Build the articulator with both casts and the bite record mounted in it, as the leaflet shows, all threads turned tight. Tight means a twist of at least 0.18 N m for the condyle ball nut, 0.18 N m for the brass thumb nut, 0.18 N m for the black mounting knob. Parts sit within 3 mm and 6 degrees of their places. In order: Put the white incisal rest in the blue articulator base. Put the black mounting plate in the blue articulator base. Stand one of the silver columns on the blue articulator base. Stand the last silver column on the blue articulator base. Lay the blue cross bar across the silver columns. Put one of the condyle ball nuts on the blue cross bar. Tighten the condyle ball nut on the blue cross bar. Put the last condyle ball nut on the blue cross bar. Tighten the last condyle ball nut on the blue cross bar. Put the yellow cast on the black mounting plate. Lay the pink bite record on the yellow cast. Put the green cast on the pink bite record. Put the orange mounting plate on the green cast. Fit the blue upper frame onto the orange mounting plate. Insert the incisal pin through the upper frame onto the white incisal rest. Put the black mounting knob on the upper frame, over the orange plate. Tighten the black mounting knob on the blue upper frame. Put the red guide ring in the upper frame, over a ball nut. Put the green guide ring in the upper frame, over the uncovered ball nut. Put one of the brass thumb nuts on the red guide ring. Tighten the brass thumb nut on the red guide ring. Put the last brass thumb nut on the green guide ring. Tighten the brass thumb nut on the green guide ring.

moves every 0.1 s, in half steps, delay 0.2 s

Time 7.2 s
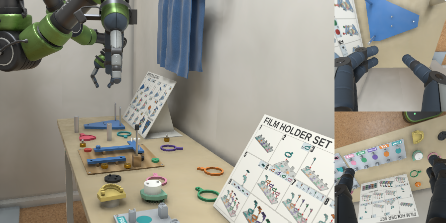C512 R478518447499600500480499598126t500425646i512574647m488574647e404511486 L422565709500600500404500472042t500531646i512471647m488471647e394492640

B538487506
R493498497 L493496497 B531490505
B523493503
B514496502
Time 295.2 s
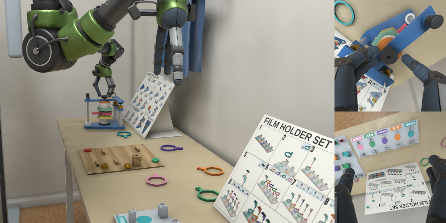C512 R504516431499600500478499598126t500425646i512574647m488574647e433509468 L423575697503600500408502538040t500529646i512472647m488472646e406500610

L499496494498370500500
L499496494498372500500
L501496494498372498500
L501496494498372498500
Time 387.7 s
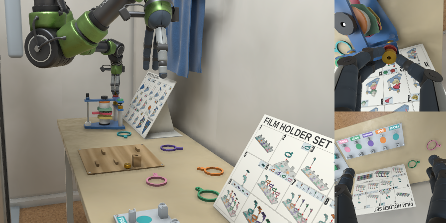C512 R497516454499600500478499597126t500425646i512574647m488574647e425509491 L435574716499600495506505600015t500516643i512483645m488486644e398503625

hold
Lt500481492m500511496
Lt500484493i500516493m500510496
Lt500493498i500507498m500504499
Lt500501500i500499500m500499500
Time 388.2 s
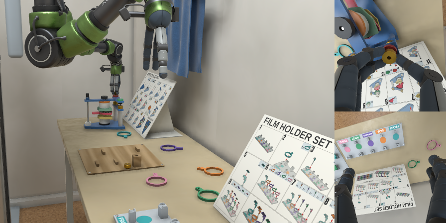C512 R497516454499600500477499597126t500425646i512574647m488574647e425509491 L435574716499600495510505599016t500517643i512483645m488486645e397503624

Lt500502500i500498500m500498500
Lt500502500i500497500m500497500
Lt500502500i500497500
Li500498500m500498500
hold
L500496500500498500500
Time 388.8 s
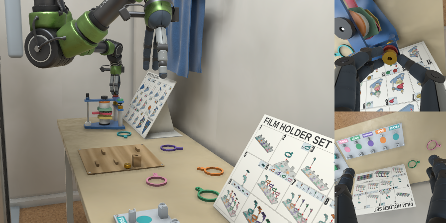C512 R497516454499600500477499597126t500425646i512574647m488574647e425509491 L435575716499600495510505599023t500521644i512479645m488482645e397503624

L498492500502478500500t500501501i500499501m500497501
L497488503506452499500t500503501i500498501m500495501
L494490501506418501500t500503501i500498501m500495501
L494494501502394502500t500503501i500498501m500496501
L494496499500378502500
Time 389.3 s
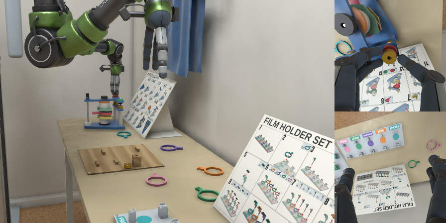C512 R497516454499600500477499597126t500425646i512574647m488574647e425509491 L435574716500600496498504600026t500522644i512478646m488480645e398503624

L496496499500372502500
L495496497502370502500i500499500
L495498497500370502500t500501500
L495498495500370502500
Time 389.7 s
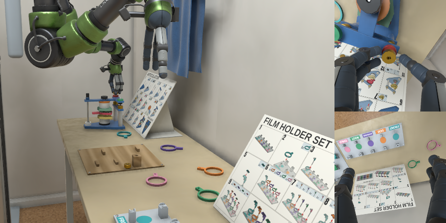C512 R497516454499600500477499597126t500425646i512574647m488574647e425509491 L434573716503600497434504575031t500525645i512476647m488476646e403500630

L497496495498370500500
L498496492498372500500
L498496492498372500500
L500496492498372500500
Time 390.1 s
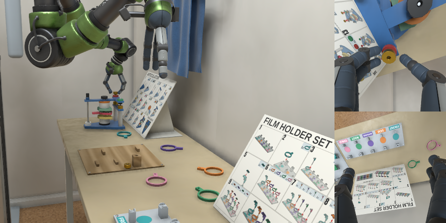C512 R497516454499600500477499597126t500425646i512574647m488574647e425509491 L434573716503600501400503504033t500525645i512476647m488476646e409492642

L500496492498370500500
L501496494498370498500
L501496494498370498500
L503496495500370498500
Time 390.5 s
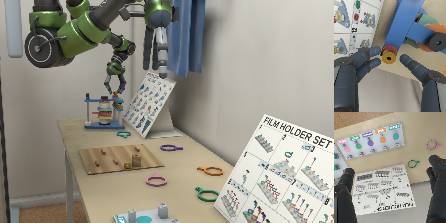C512 R497516454499600500477499597126t500425646i512574647m488574647e425509491 L434573715501600503427503431033t500526645i512475647m488476646e411483653

L505498495500370498500
L503498497499370496500
L504498499499372496500
L504498501502372498500
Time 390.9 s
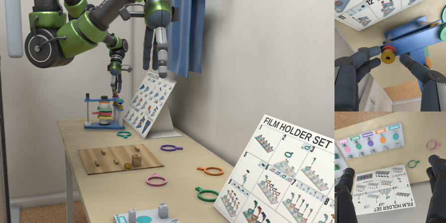C512 R497516454499600500477500597126t500425646i512574647m488574647e425509491 L435573714498600503499503400033t500526645i512475647m488476646e407482656

L504498501502370498500
L504498501502370498500
L502498502502370498500
L500498502502370498500
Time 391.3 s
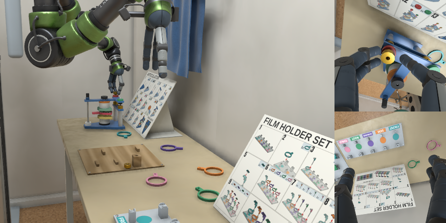C512 R497516454499600500477500597126t500425646i512574647m488574647e425509491 L436573715496600502571504430033t500526645i512475647m488476646e400491648

L498498502503370497500
L498498502504370499500
L497498503504372499500
L497498503504386499500
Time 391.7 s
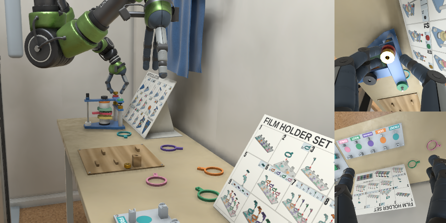C512 R497516454499600500477500597126t500425646i512574647m488574647e425509491 L436573715496600498600504502033t500526645i512475647m488476646e395499635

L498500502504404499500
L498500500504438499500
L498498500504470499500
L498498498
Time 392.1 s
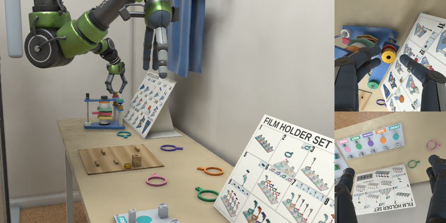C512 R497516454499600500477499597126t500425646i512574647m488574647e425509491 L435573716498600497573504568033t500526645i512475647m488476646e394503626

hold
hold
Lt500498500i500503500m500502500
Lt500495500i500505500m500504500
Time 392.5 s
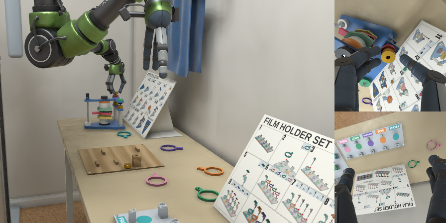C512 R497516454499600500477499597126t500425646i512574647m488574647e425509491 L435573716499600498564502577033t500526645i512475647m488476646e394504624

Li500505500m500504500
Lt500496500i500506500m500504500
Lt500496500i500501499m500504500
Lt500496499i500504499m500502500
Lt500489495i500510496m500508497
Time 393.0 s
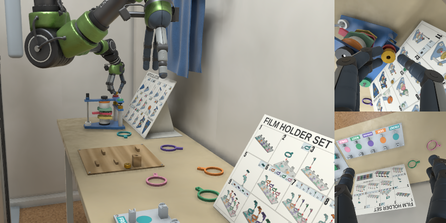C512 R497516454499600500477499597126t500425646i512574647m488574647e425509491 L435573716499600498564502577024t500521645i512480647m488480646e394504624

Lt500485493i500514495m500511495
L500498500500502500500t500487494m500510496
L500500498500534500500t500486494i500514495m500511496
L502502498500576500500t500487495
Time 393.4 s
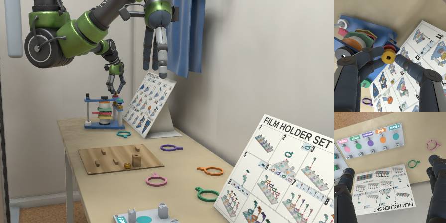C512 R497516454499600500477499597126t500425646i512574647m488574647e425509491 L435574716499600498564502577016t500516643i512481646m488483645e394504624

L502502498500610500500t500488496i500513496m500509497
L503502495500624500500t500488495i500513495
L501500496500630498500t500485494i500515495m500511496
L501500494498632498500t500483492i500517493m500513495
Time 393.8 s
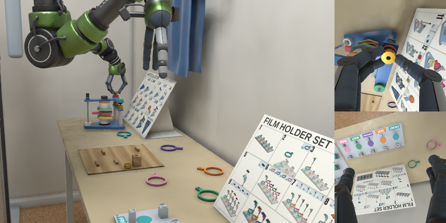C512 R497516454499600500477499597126t500425646i512574647m488574647e425509491 L435574716496600499592504540016t500516643i512482646m488483645e394502628

L499500494498632498500t500482492i500518493m500515495
L499500494498632498500t500483492
L497500495498632498500m500515494
L495500495498632500500i500518493
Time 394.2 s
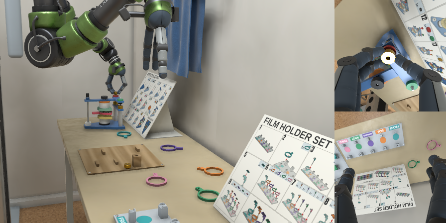C512 R497516454499600500477499597126t500425646i512574647m488574647e425509491 L435574715497600502592504461015t500515643i512482646m488483645e397497639

L495500495496630501500
L495500495496630501500
L495500495498632500500
L493500497498632502500
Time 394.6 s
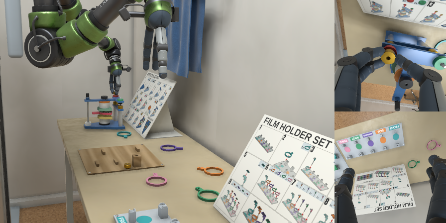C512 R497516454499600500477499597126t500425646i512574647m488574647e425509491 L435574715499600504535504406015t500515643i512482646m488484645e402487652

L493500497498632502500t500482491i500519492
L494500499498632502500
L494500499500632502500
L494500501501632504500
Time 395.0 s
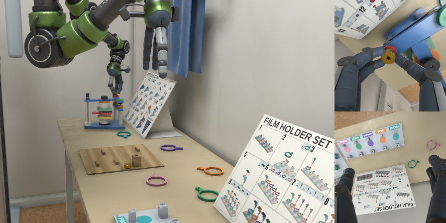C512 R497516454499600500477499597126t500425646i512574647m488574647e425509491 L434574715502600503456504410015t500516643i512482645m488484645e409480658

L494500501503632503500
L497500503503632503500
L497500503502632502500
L498500502502632502500
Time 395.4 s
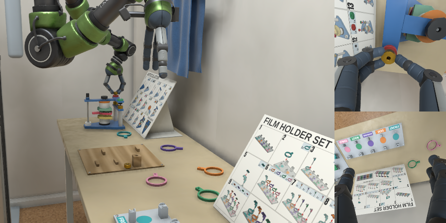C512 R497516454499600500478500597126t500425646i512574647m488574647e425509491 L434574716504600500405504470015t500516643i512482645m488484645e411485650

L499500504502632502500
L501500504502632502500
L501500504504632501500
L502500502504632501500
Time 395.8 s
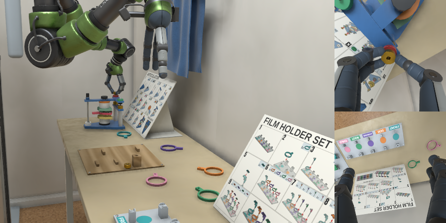C512 R497516454499600500478499597126t500425646i512574647m488574647e425509491 L434574716504600497413504549015t500516643i512482645m488484645e407495638

L502500500504630499500
L503500497504628499500
L502500498504598499500
L500500498504556499500
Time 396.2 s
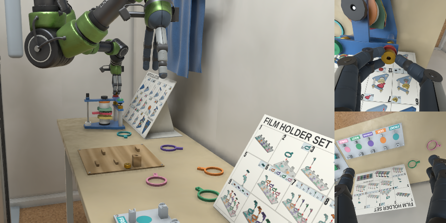C512 R497516454499600500477499597126t500425646i512574647m488574647e425509491 L435574716501600496475504597015t500516643i512482645m488484645e400501627

hold
hold
Lt500484494i500517493m500513495
Lt500490497i500513496m500508498
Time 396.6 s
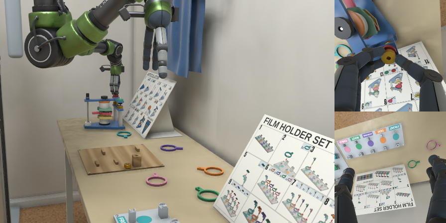C512 R497516454499600500478499597126t500425646i512574647m488574647e425509491 L435574716499600497509503600015t500516643i512482645m488484645e397503624

Lt500495499i500506498m500504499
L500498498t500500499i500500501m500501500
Lt500501499i500499500m500499500
Lt500502500i500498500m500497500
Lt500502500i500497500m500497500
Li500498500
hold
Lt500502501i500498500m500497501
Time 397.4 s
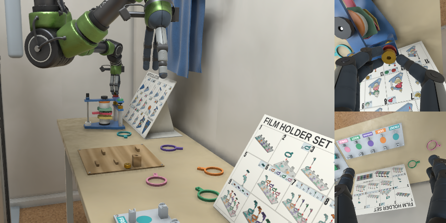C512 R497516454499600500477499597126t500425646i512574647m488574647e425509491 L435574716500600497509503600023t500520643i512479646m488481645e397503623

L496496501500484500500t500503501i500498500m500496501
L494494501500458500500t500504502
L494494501500426500500t500504501i500498500
L494496499500398500500m500498500
L494498499502380500500
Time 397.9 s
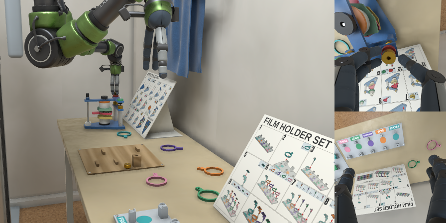C512 R497516454499600500477499597126t500425646i512574647m488574647e425509491 L435574716500600497494503600029t500523645i512477646m488477646e397503624

L496496499502372502500
L495496497500370502500
L495496497500370502500
L495498495500370502500
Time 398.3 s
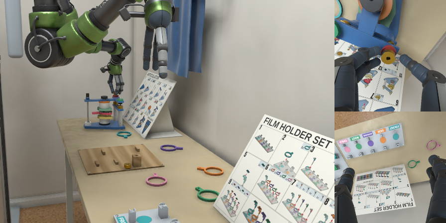C512 R497516454499600500477499597126t500425646i512574647m488574647e425509491 L434574716503600498429503570032t500525645i512476646m488476646e402500630

L496498493498370500500
L498496492498372500500
L498496492498372500500
L500496492498372500500
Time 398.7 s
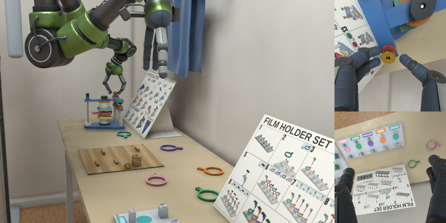C512 R497516454499600500477499597126t500425646i512574647m488574647e425509491 L434574716503600501400503497033t500525645i512476646m488476646e409492641

L500496492498370498500
L503496493498370498500
L501496494498370498500
L503496495498370498500
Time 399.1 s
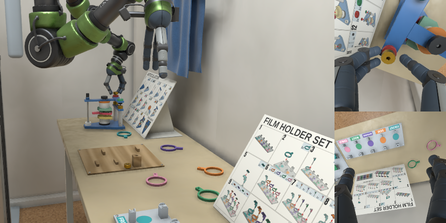C512 R497516454499600500477499597126t500425646i512574647m488574647e425509491 L434574715501600503432503427033t500525645i512476646m488476646e411483653

L503498495500370498500
L503498497500372498500
L503498497499372496500
L504498499501370496500
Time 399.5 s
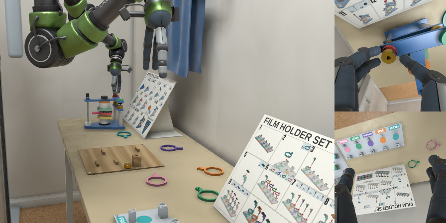C512 R497516454499600500477500597126t500425646i512574647m488574647e425509491 L435574715498600503506503400033t500525645i512476646m488476646e407481657

L504498499502370498500
L504498501502370498500
L502498502502370498500
L500498502502370498500
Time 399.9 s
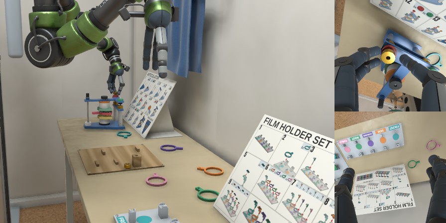C512 R497516454499600500477500597126t500425646i512574647m488574647e425509491 L435574715496600501575504434033t500525645i512476646m488476646e400491648

L501498504503370497500
L501498504504370499500
L498498502504370499500
L497498503504382499500
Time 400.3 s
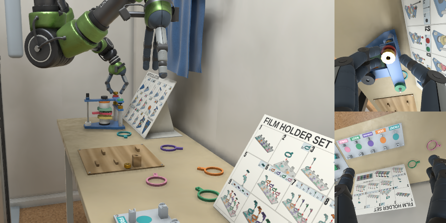C512 R497516454499600500477500597126t500425646i512574647m488574647e425509491 L436574716496600498600504509033t500525645i512476646m488476646e395499636

L496500501504400499500
L498500500504432499500
L498500498504464499500
hold
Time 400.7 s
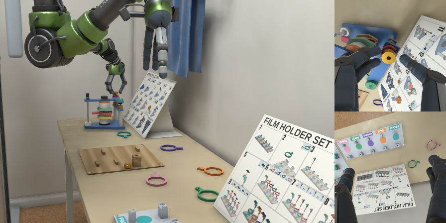C512 R497516454499600500477499597126t500425646i512574647m488574647e425509491 L435574716498600497571504571033t500525645i512476646m488476646e394503626

L498498498
hold
L500498498500500500500
Lt500496500i500504500m500504500
hold
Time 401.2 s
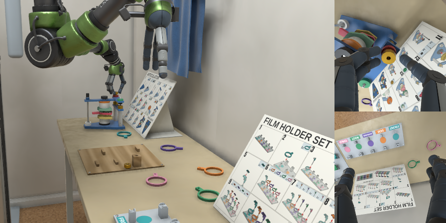C512 R497516454499600500477499597126t500425646i512574647m488574647e425509491 L435574716498600498563503577033t500525645i512476646m488476646e394504624

L498498500i500504500m500504500
Lt500496500i500504500m500504500
Li500504500m500504500
Lt500501500i500500501m500500501
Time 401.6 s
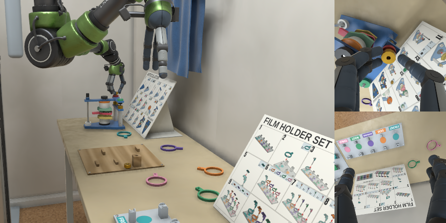C512 R497516454499600500477499597126t500425646i512574647m488574647e425509491 L435574716498600498563503577025t500522645i512479646m488479646e394504624

Lt500495498i500505499m500504499
Lt500486494i500511496m500511496
Lt500478490i500518493m500518493
Lt500483492i500515494m500515494
L500500498500526500500t500482492i500517493m500516493
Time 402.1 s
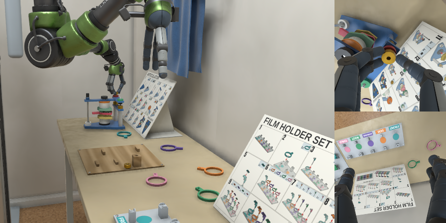C512 R497516454499600500477499597126t500425646i512574647m488574647e425509491 L435574716498600498563503577018t500517644i512482646m488482646e394504624

L502502498500568500500m500516494
L503502497500604500500
L503502497500624498500t500482492m500516494
L501502496500630498500
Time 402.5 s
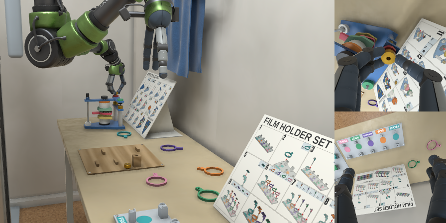C512 R497516454499600500477499597126t500425646i512574647m488574647e425509491 L435574716497600498575503566016t500516643i512483646m488483645e394503626

L501502496500632498500
L501502496500632498500
L501502496498632498500
L499500496498632498500
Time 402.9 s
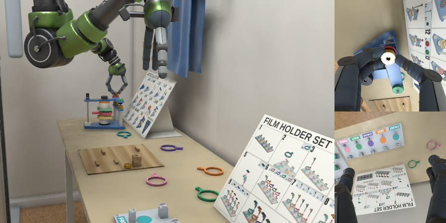C512 R497516454499600500477499597126t500425646i512574647m488574647e425509491 L435574715496600501600504495015t500515643i512482646m488483645e396499636

L499500494498632500500
L497500497498632500500
L497500497496632501500
L497500497496632501500
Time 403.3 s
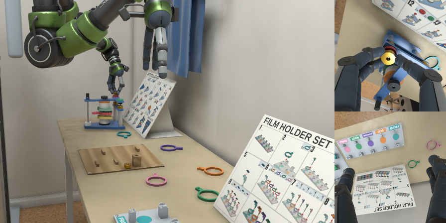C512 R497516454499600500477499597126t500425646i512574647m488574647e425509491 L435574715498600503565504424015t500516643i512483646m488483645e400490649

L495500497498632502500
L495500497498632502500
L496500499500632502500
L496500499500632502500
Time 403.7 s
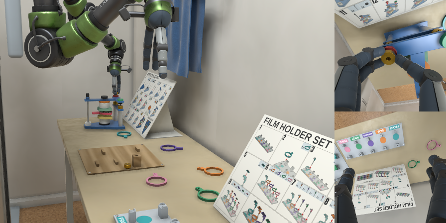C512 R497516454499600500477499597126t500425646i512574647m488574647e425509491 L435575715501600503490503401015t500516643i512483646m488483645e408479659

L496500499500632502500
L496500501500632502500
L498502500500632502500
L498502502502632502500
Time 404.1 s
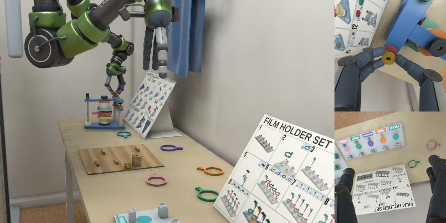C512 R497516454499600500477500597126t500425646i512574647m488574647e425509491 L434574715503600502421504439015t500516643i512483646m488484645e412482654

L498502502502632502500
L500500502502632502500
L500502502502632502500
L500502502504632501500
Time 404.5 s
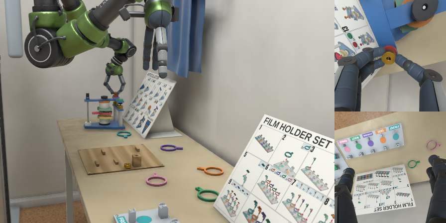C512 R497516454499600500478499597126t500425646i512574647m488574647e425509491 L434575716504600498401504516015t500516643i512483646m488484645e409492642

L502502502504632499500
L502502500504632499500
L503502497504630499500
L502500498504608499500
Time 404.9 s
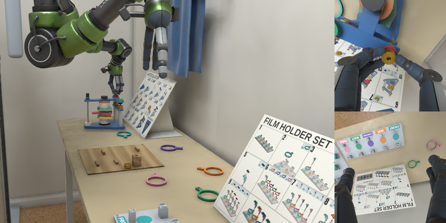C512 R497516454499600500478499597126t500425646i512574647m488574647e425509491 L434575716502600496444504582015t500516643i512483646m488484645e402500630

L500500498504566499500
hold
hold
hold
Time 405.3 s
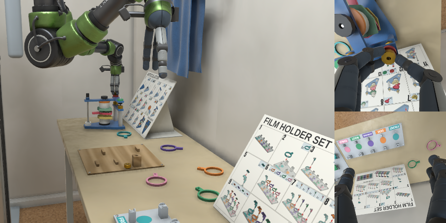C512 R497516454499600500478499597126t500425646i512574647m488574647e425509491 L435575716499600497506503600015t500516643i512483646m488484645e397503624

hold
Lt500490496i500510497m500509497
Lt500499500i500501500m500501500
L500500498t500501500i500499500m500499500
Lt500502500i500498500m500498500
Lt500503500i500497500m500497500
Li500497500m500497500
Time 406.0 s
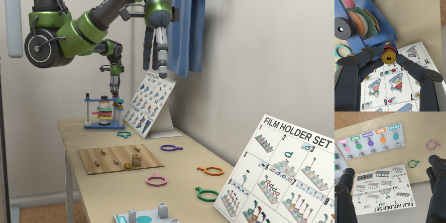C512 R497516454499600500477499597126t500425646i512574647m488574647e425509491 L435574716500600497509503600019t500518644i512481646m488482646e397503623

Lt500502500
Lt500502501i500498500m500497500
L498496498500488500500t500503501i500498500m500497500
L498492500500462500500t500504501i500498500
L497490503500432500500t500503501m500498500
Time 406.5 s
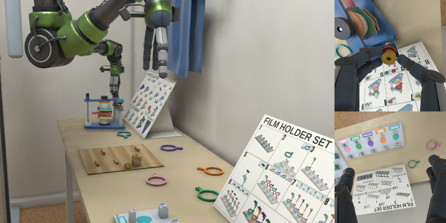C512 R497516454499600500477499597126t500425646i512574647m488574647e425509491 L435575716500600497509503600025t500521644i512478646m488479646e397503623

L497492503500402500500t500502501m500499501
L494496499500384500500m500499501
L494498499502374502500t500501500
L493498497500372502500
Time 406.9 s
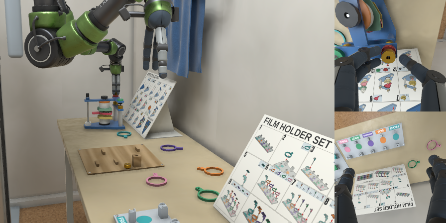C512 R497516454499600500477499597126t500425646i512574647m488574647e425509491 L434574716501600497474504596031t500525645i512476646m488476646e399502626

L495498497500370502500
L497496495500370502500
L496496493500370502500
L498496492498372500500
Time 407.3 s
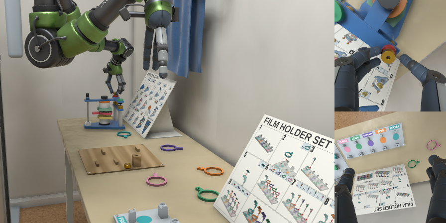C512 R497516454499600500477499597126t500425646i512574647m488574647e425509491 L434574716503600499413503550032t500525645i512476646m488476647e406497635

L498498492498372500500
L500496492498372498500
L500496492498370498500
L501496494498370498500
